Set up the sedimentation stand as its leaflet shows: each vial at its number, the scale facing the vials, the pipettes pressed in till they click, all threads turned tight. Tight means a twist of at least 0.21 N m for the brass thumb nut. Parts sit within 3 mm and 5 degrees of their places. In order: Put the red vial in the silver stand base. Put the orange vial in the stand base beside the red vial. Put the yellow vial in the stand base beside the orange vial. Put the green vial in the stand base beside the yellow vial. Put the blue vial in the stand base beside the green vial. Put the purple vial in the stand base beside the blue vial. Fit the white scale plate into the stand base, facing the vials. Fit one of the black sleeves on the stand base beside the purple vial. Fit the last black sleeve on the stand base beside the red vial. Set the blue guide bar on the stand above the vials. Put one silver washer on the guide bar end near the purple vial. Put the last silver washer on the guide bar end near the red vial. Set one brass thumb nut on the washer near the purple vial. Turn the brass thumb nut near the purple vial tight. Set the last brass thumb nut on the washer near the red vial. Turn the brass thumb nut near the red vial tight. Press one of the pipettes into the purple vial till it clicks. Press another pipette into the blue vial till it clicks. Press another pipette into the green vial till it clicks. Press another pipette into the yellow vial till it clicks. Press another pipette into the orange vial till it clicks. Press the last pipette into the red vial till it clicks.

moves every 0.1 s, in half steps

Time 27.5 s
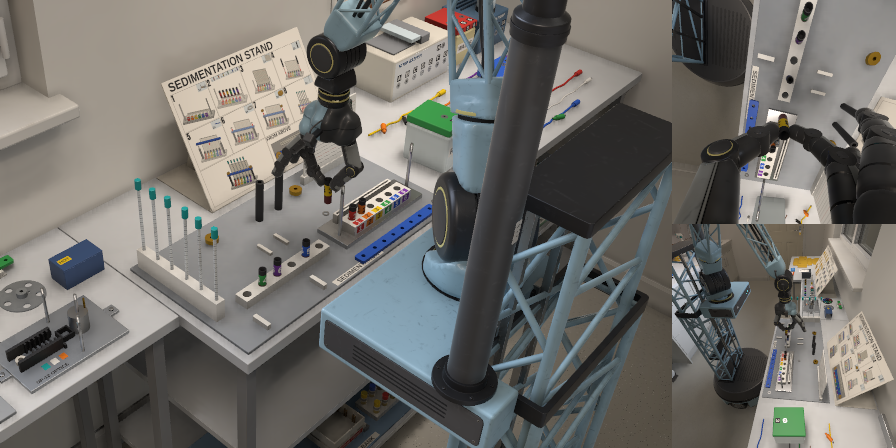C537 R510743612500600501414500550009t500482675i530599674m500515677r470599674e555580566

R539434544498494500500i500496502r500496502
R545468553498494498500i500496502r500496502
R554500563500492500500e534512530
R560532567500492500500e533526556
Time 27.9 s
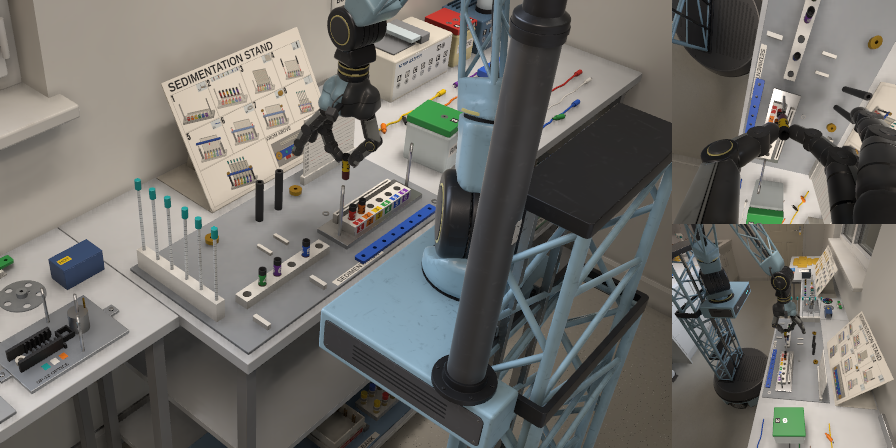C537 R520738623500600500411500546009t500482675i530595676m500515677r470595676e562578564

R560556567500492500500
R554572561500492500500
R549578555502494500500
R543576546502494500500
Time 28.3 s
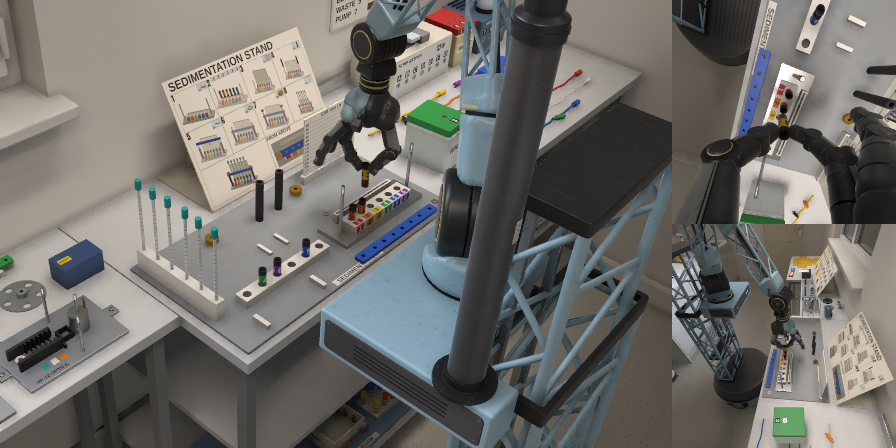C537 R531752635500600499409500541009t500482675i530595677m500515677r470595677e568587579

R532568536
R519554523
R511542511502498498500
R502530502
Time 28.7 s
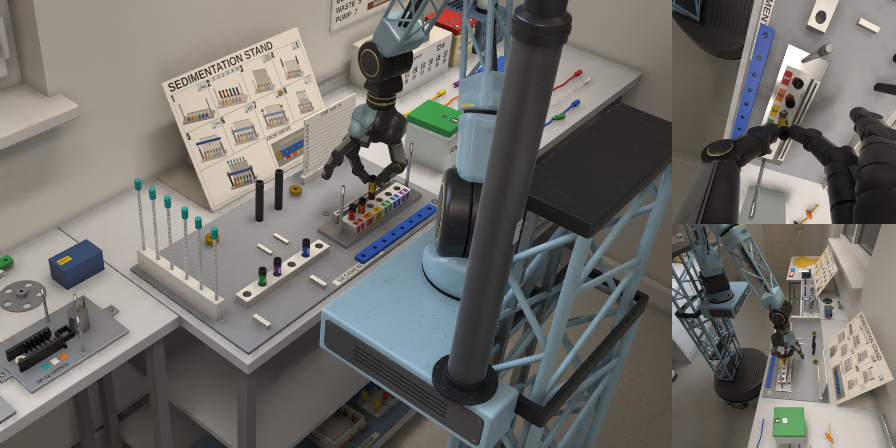C537 R535763639500600499408500539009t500482675i530595677m500515677r470595677e568595590

R500516500
R500506498
hold
hold
